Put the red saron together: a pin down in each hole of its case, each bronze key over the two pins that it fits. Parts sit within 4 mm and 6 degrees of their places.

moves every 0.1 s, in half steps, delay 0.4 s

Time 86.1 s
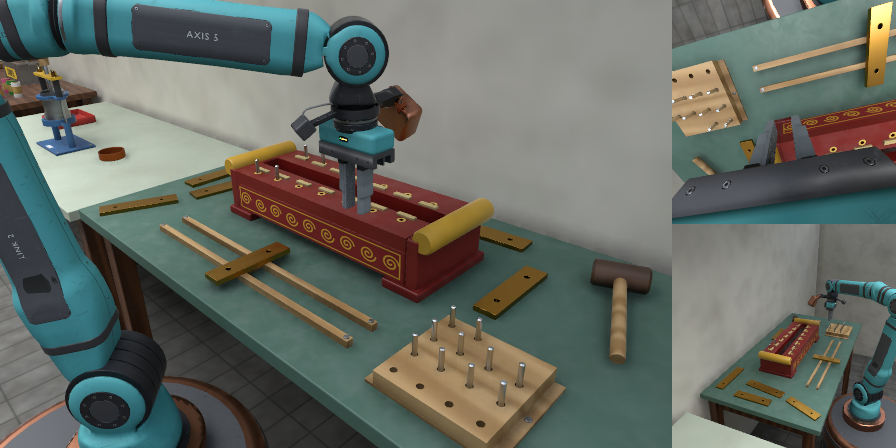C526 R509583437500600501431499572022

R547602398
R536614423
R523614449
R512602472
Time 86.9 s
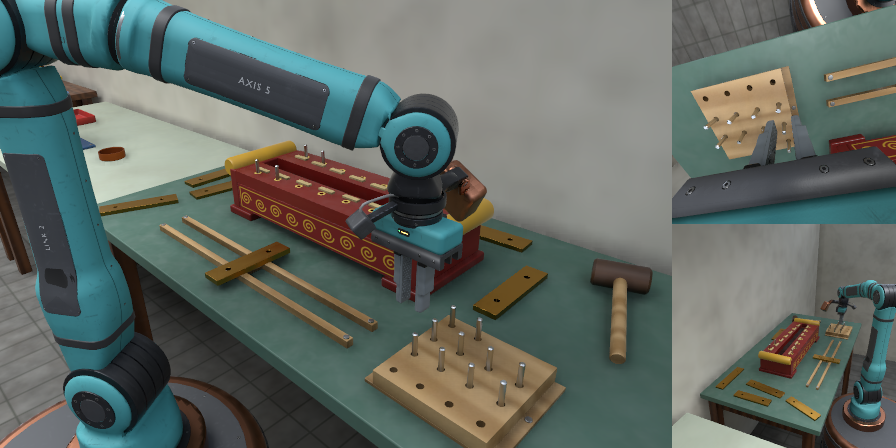C526 R526602403499600501431499572022

hold
hold
hold
hold
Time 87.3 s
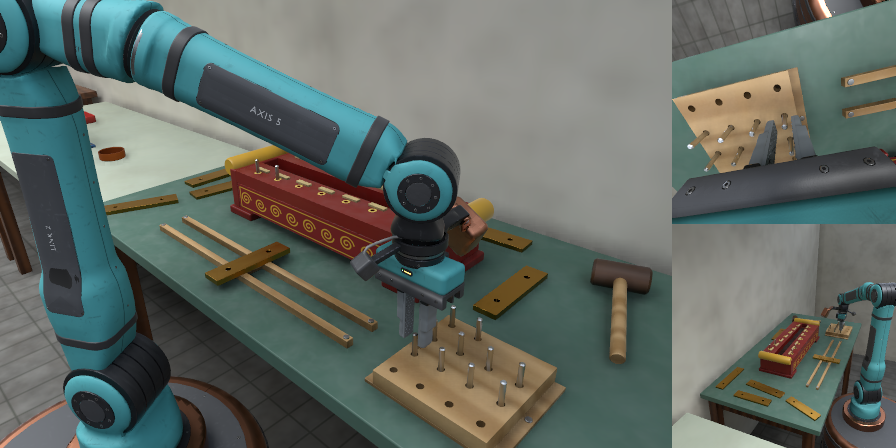C526 R527615401500600500431500572022

hold
hold
hold
hold
hold
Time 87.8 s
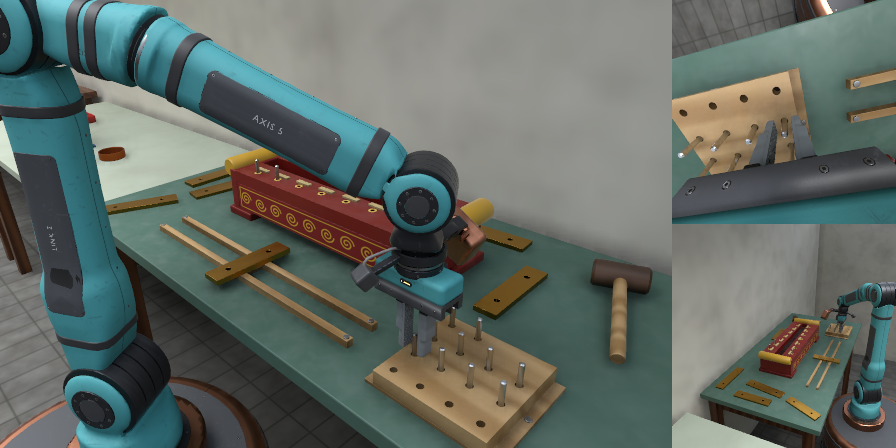C526 R527619401500600500431500572022

R497498502500500500478
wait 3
R498486501
R497466500
R498436501
R497408502
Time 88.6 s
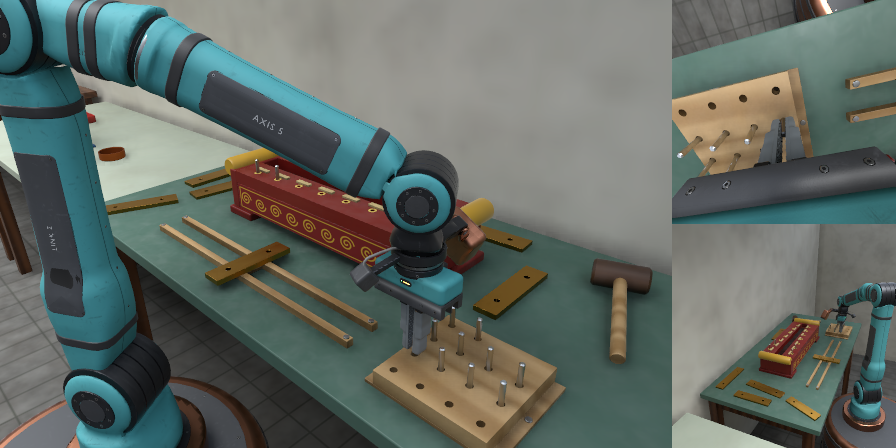C526 R526619401500600500431500572007

R494388516
R491374536
R485376562
R482388589
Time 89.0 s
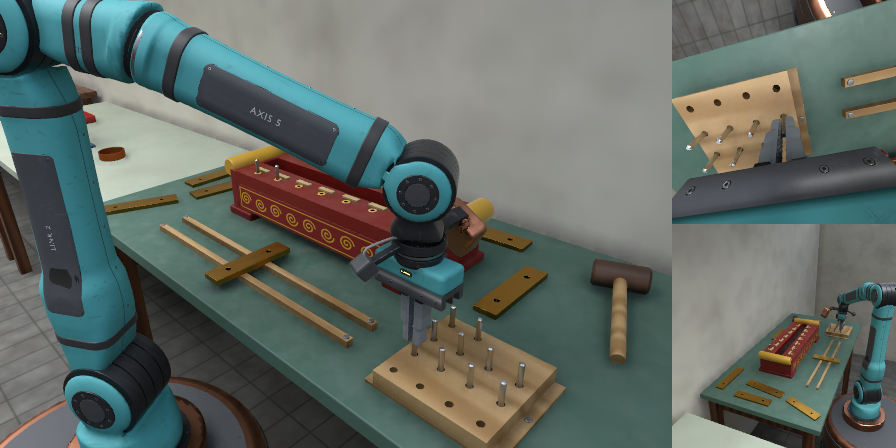C526 R526615401500600500431500572007

R478406611
R474426629
R472444640
R468460645
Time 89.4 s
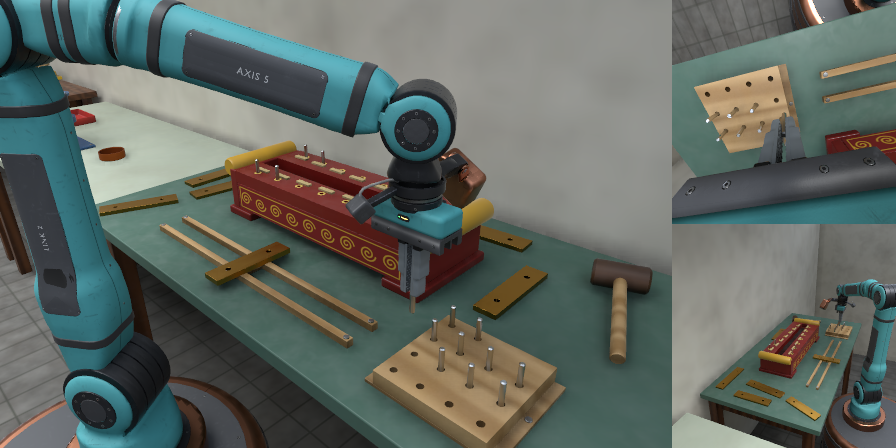C526 R526596407500600500431500572007

R469474650
R469482650
R470490651
R470496651
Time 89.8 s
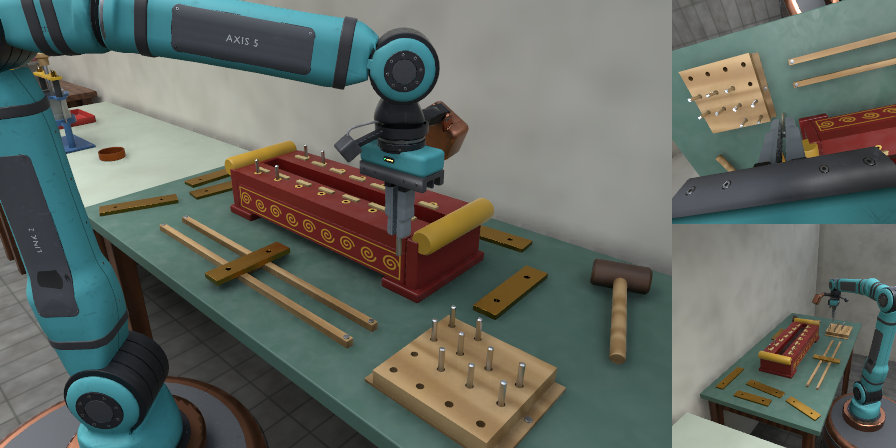C526 R523585423500600499431500572007

R469498652
R469500652
R469500652
R470500654
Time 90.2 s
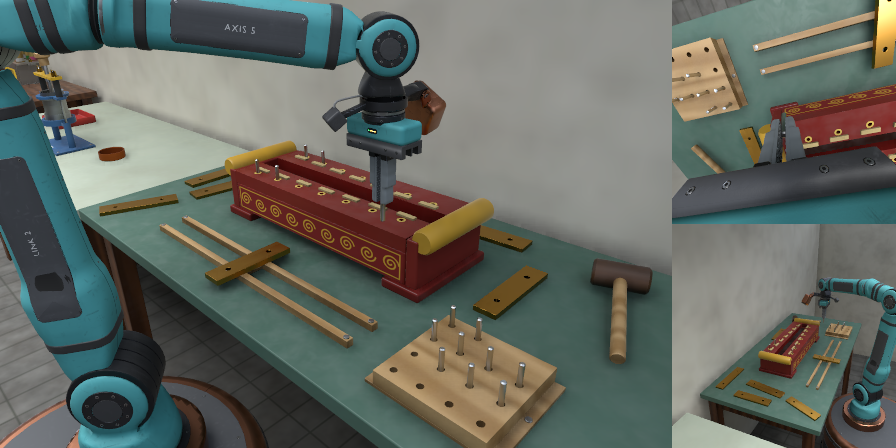C526 R519582445500600499431500572007

R470500654
R470500654
R470500651
R470502651
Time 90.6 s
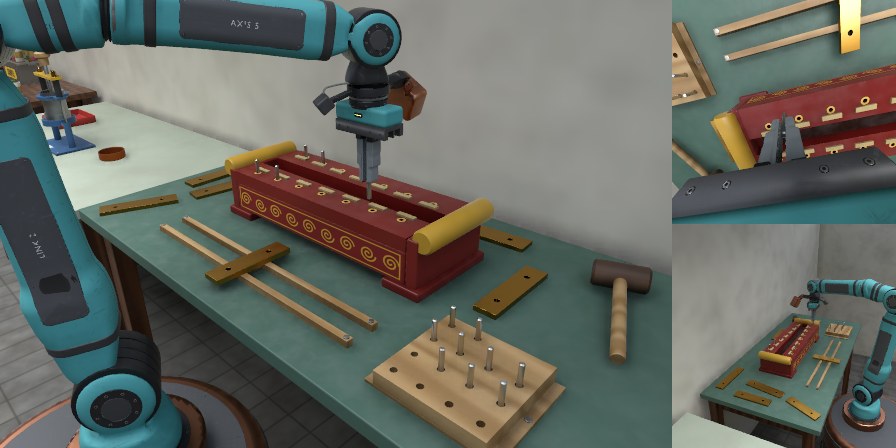C526 R514582471500600499431500572007

R471504653
R470506654
R470510651
R472512643
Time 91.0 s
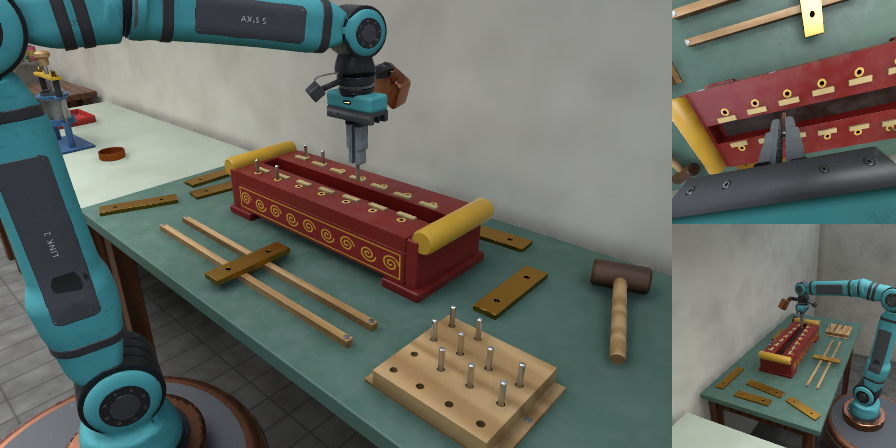C526 R510582494500600499431500572007

R475516626
R480522603
R485526572
R492530540
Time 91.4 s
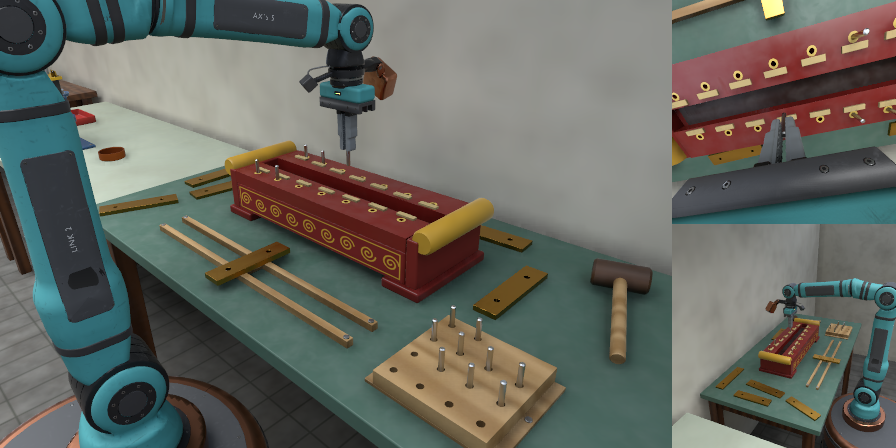C526 R506582517500600499431500572007

R496524518
R499516506
hold
hold
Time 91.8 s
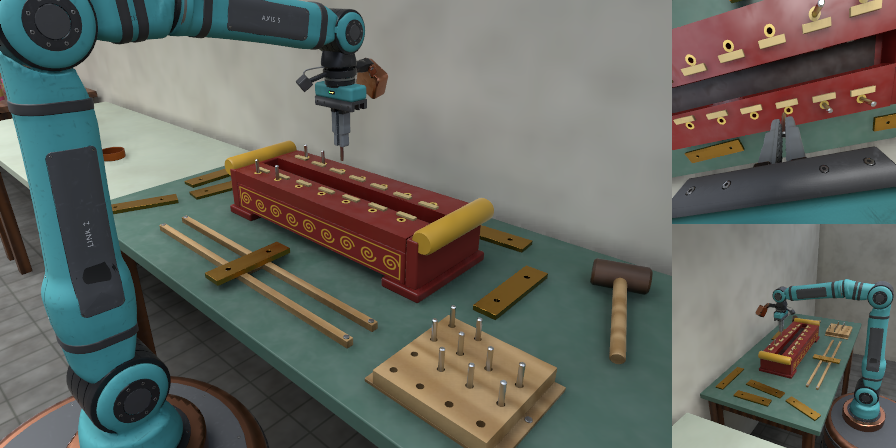C526 R503586533500600500431500572007

hold
hold
hold
hold
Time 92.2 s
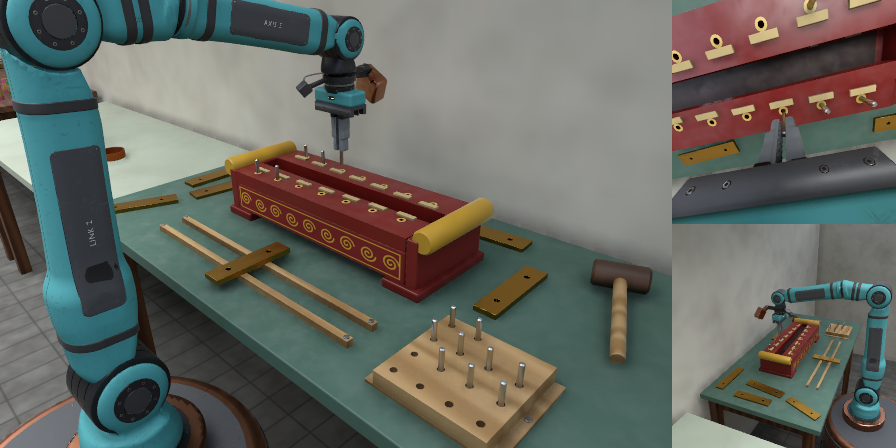C526 R503589534500600500431500572007

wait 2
R498506497
R498516497
R498524497
R498526497
R499528498
R499528498
R499532498
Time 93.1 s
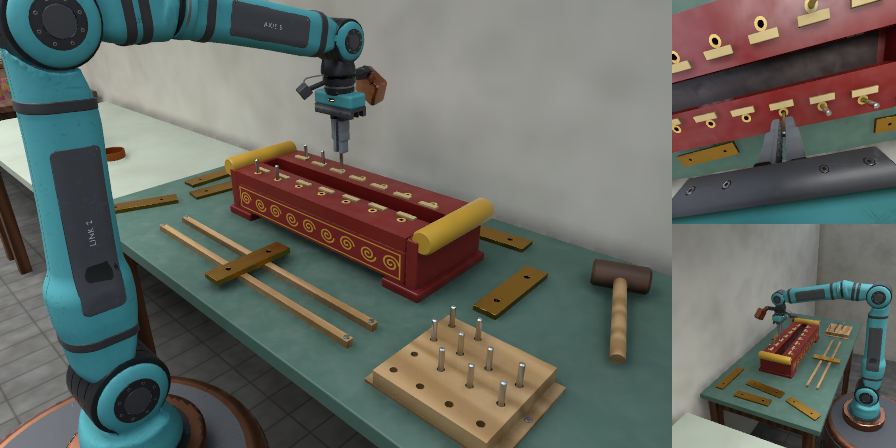C526 R502590534500600500431500572007

R499536498
R499540498
R499544498
R499544498
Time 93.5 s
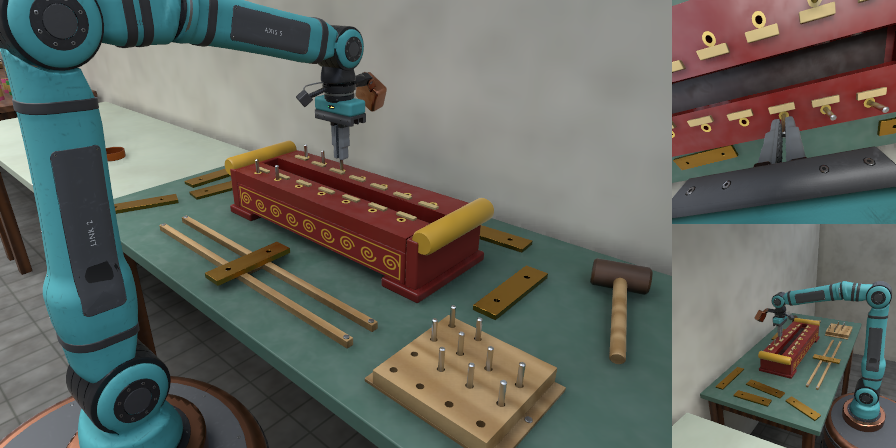C526 R502594534500600500431500572007

R499542498
R499536498
R499526498
R499516498
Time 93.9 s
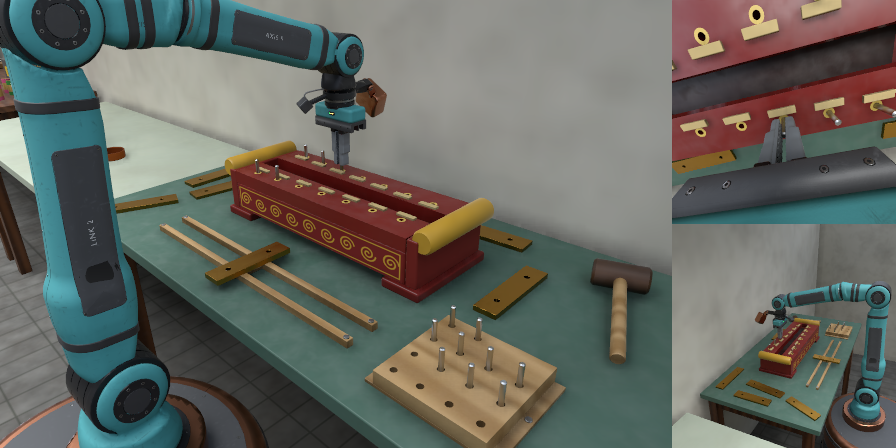C526 R503597534500600500431500572007

R499508498
R499502498
R499496498
hold
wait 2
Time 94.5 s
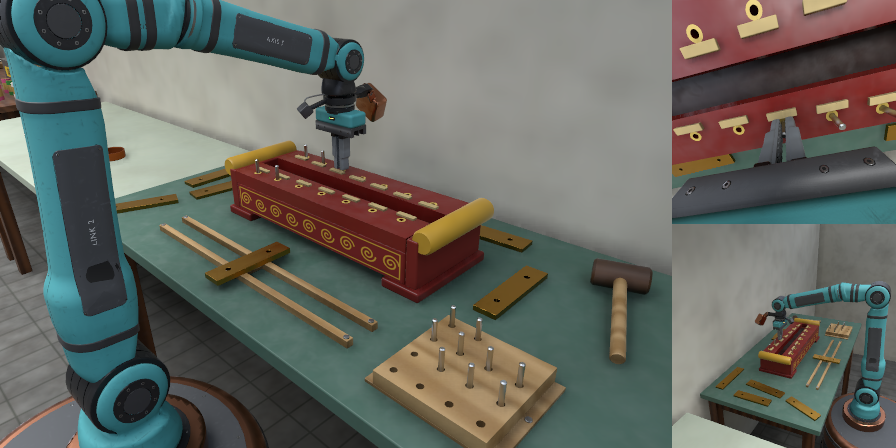C526 R503599534500600500431500572007

hold
hold
R499494498
hold
hold
R499494498500500500515
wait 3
R499486498
